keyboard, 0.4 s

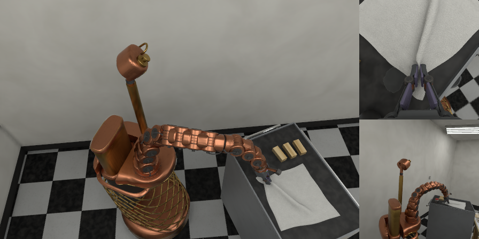R 395 1572 655, 40 89 -22, -46 -1 -89, 5. Camera 2572, -5 82 57, 100 6 0

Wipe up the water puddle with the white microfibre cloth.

> a19 f16 w38 i1 q2 j1 x1
